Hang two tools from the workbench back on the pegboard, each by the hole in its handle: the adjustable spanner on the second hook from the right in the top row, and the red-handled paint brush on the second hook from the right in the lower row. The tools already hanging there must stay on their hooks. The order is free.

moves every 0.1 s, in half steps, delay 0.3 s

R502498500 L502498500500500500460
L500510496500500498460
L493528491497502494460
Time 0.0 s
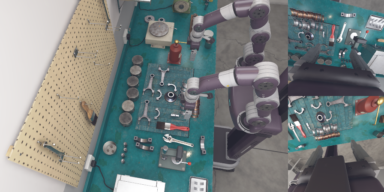C562 R560766467500600501518499598094e618675455 L542767373500600500482500402094e600675363

L486554481495504490487
L480578474493504487500
L479598468492504483500
L483612465494506482500
L489622465494506482500
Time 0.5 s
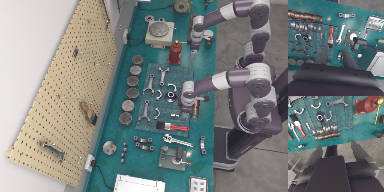C562 R560766467500600501518499598094e618675455 L539778370508600497479498402046e589679364

L497624466494506482500
L503624470497506484500
L510624471497506488500
L516626475497504490500
L518626480499504490500
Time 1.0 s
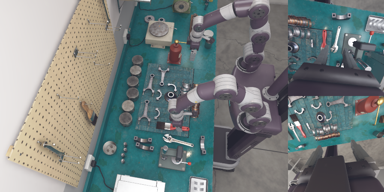C562 R560766467500600501518499598094e618675455 L536809361525597492474498403046e565699363

L521616484499504494500
L519598490500502496500
L516576495
L512556497
L510532499
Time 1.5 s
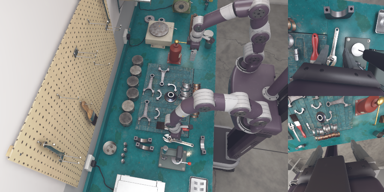C562 R560766467500600501518499598094e618675455 L540840356533594490471500404046e551723362

L504512500
hold
hold
hold
hold
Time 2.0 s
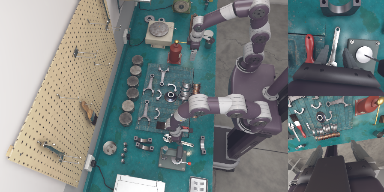C562 R560766467501600501518499598094e618675455 L541848356533594490471500404046e549729362

hold
L504496502
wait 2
L502500500
L502512502500502500500
L502526504
L502534504
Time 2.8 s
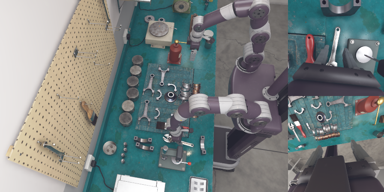C562 R560766467500600501518499598094e618675455 L542848356533594490471500404046e549729362

L502538502
L502536500
L502530500500500500500
L502522500
L502514500
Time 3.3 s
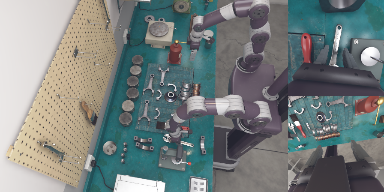C562 R560766467500600501518499598094e618675455 L542856357533594490470500405046e547737362

L502506500
hold
hold
L502500500500500500460
L502500500500500500460
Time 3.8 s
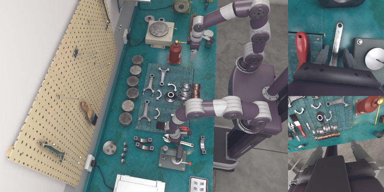C562 R560766467500600501518499598094e618675455 L542860357533594490470500405046e547741362

L502500500500500500460
L502500500500500500479
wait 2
R504494500 L502494500
R504482500e500484500 L502482500e498482502
R502464500e498466500 L502464500e498464502
R502450500e498454500 L502448500e498450502
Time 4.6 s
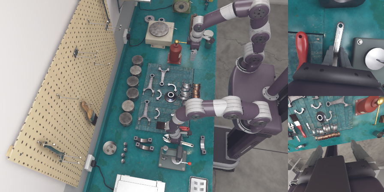C562 R560766467501600501518499598094e619675455 L542860357533594490470500405021e547741362

R504444500e502454500 L502440502e502444502
R504450500e500456500 L500446502e502450502
R504456500e498458500 L502452500e500456500
R502460500e496460500 L502458500e498460500
R502470500e492462503 L500468500e498468500
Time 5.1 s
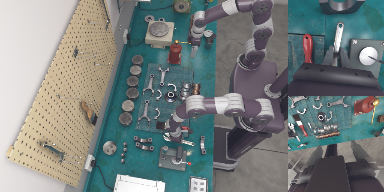C562 R560755467500600501518499598094e619664455 L542849357533594490470500405021e547729362

R504486502e492476503
hold
hold
hold
hold
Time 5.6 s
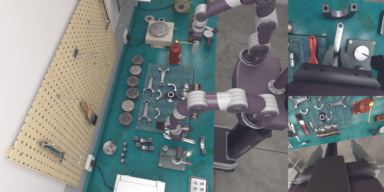C562 R560748467501600501518499598094e618657455 L542842357533594490470500404021e546723362

R502498500 L498472500
L494448501500502502500
L486420503500504504500
L480400504502508504500
L465382509505520508500
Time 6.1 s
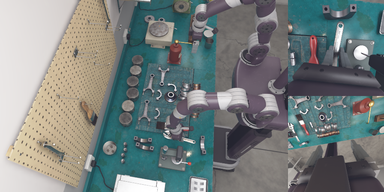C562 R560748467501600501518499598094e618657455 L541837357533594490470500405021e547718362

L449378514507534511500
L439390519507548515500
L432404522510554517500
L430414524508556519500
L430420524506556522500
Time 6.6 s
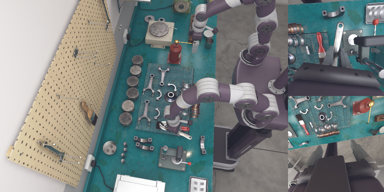C562 R560748467501600501518499598094e618657455 L530810359521597488448501414021e555695364

L434424526504556522500
L436424530502556520500
L438422531500556520500
R504498500 L441420533498556522500
L443420533496554522500
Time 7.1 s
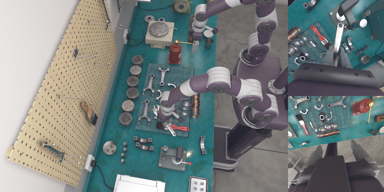C562 R560748467501600501518499598094e618657455 L512790366498599487413492451021e562684367

L445418535494554523500
L447416537492554521500
L451412536490554523500
L453410538488554523500
L457408540486554523500
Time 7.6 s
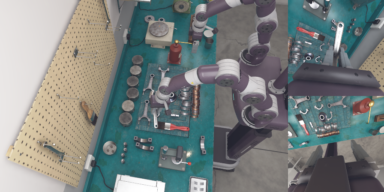C562 R560748467501600501518499598094e618657455 L496769375474596490404473499021e569676370

L461406539484552523500
L463404541482550526500
L467400541480550526500
L470398543478550526500
L474396542476548526500
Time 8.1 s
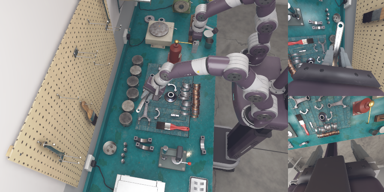C562 R560748467501600501518499598094e619657455 L484746385451587495422459548021e575671372

L478394542474546528500
L482390544474544528500
L486388543472544528500
L490388545471542531500
L490386545471540531500
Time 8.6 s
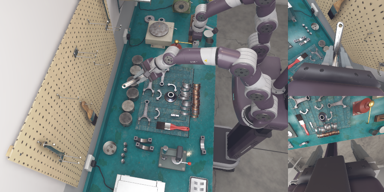C562 R560748467501600501518499598094e618657455 L476719396431573503461460583021e581666373

L492384549469538531500
L492384551467536533500
L493394555471532531500
L489410557474526526500
L481440558482518520500
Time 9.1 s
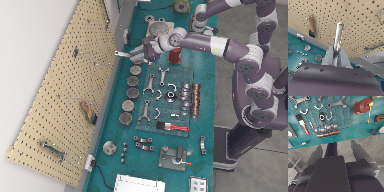C562 R560748467500600501518499598094e618657455 L473690409417554512503483599021e585665375

L475470554491510513500
L478494546497504506500
L485502531
L495500514
L502498502
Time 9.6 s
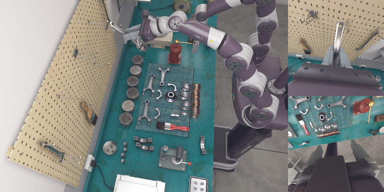C562 R560748467500600501518499598094e618657455 L467677423412544517518499598021e577673383

hold
hold
hold
hold
hold
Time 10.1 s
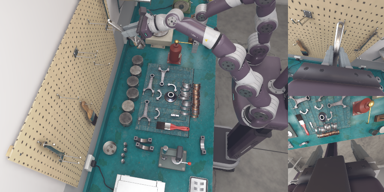C562 R560748467500600501518499598094e619657455 L466678426411543517518499598021e575675385

L504498496
hold
hold
hold
hold
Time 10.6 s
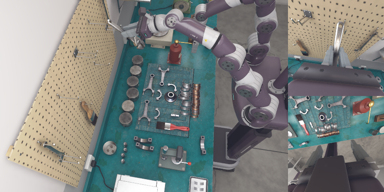C562 R560748467501600501518499598094e619657455 L465678426411543517518499598021e575675385

L501504512
L496508524
L494510529
L496508526
L500506520
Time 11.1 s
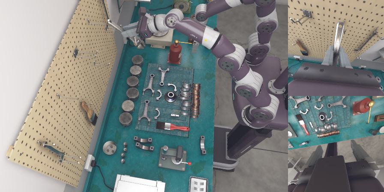C562 R560748467500600501518499598094e618657455 L465679428412544516518499598021e573677387

L501502512
L502502504
L502504500
L500510498
L498512498
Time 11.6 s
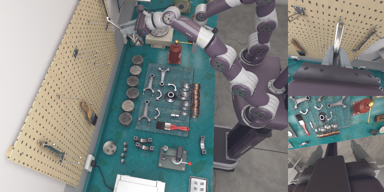C562 R560748467500600501518499598094e619657455 L463681433411543516518499598021e569684392

L498512498
L498512498
hold
hold
hold
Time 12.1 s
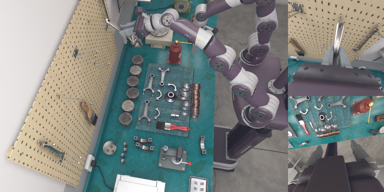C562 R560748467501600501518499598094e619657455 L462684434411543517518499598021e569684391

L506498496
hold
hold
hold
hold
hold
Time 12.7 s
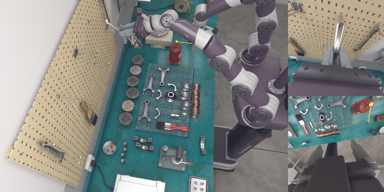C562 R560748467501600501518499598094e619657455 L461685433411543517518499598021e569684391

L508496495
hold
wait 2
L504504498
L498510500500500502500
L492514499503498508500
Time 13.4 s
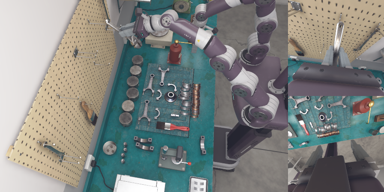C562 R560748467501600501518499598094e619657455 L461685433411543517518499598021e570683391

L488516499504498518500
L488510497506498528500
L488510499507500532500
L486510501507502534500
L484512503507502534500
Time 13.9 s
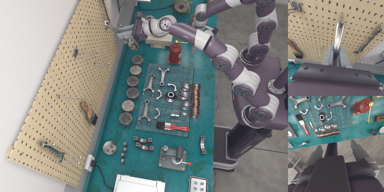C562 R560748467501600501518499598094e619657455 L458689434407532516517499599021e572680390

Re496498500 L484512503507502534500e488548505
Re494498501 L484508503507500534500e485568507
Re494500501 L482504502507500534500e479578508
Re498500500 L482504504507500536500e473584510
L482502504507500536500
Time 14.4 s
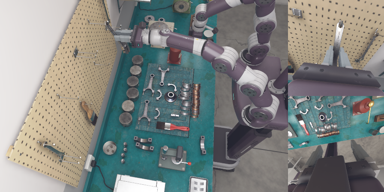C562 R560748467501600501518499598094e618656455 L453692435402502518518499598021e570688390

L482502504507500534500
L484500501506502524500
L486500501503502514500
L486496501
L486496501
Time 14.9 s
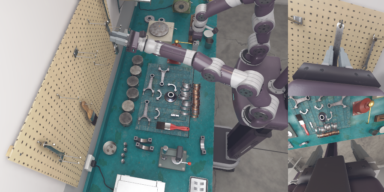C562 R560748467500600501518499598094e618656455 L447694436405474518519499598021e563708393

Re494502501 L488496501e481512508
Re494502501 L488498499e482508506
L494498499
hold
hold
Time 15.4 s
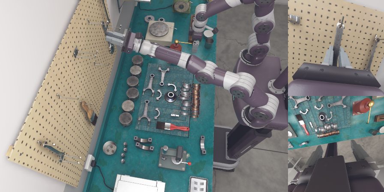C562 R560748467500600501518499598094e618656455 L442693437406472518519499598021e558713394

hold
hold
hold
hold
L504494496
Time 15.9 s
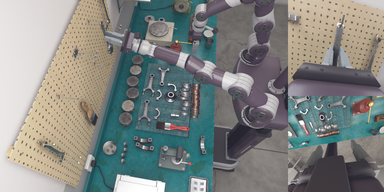C562 R560748467500600501518499598094e619656455 L442694437406472518519499598021e558713395

hold
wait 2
L506502497
L506508499500500500525
hold
hold
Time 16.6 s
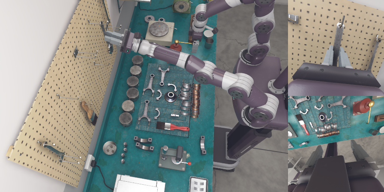C562 R560748467501600501518499598094e618656455 L442693437406472518519499598021e558713395

hold
L504500496
hold
hold
hold
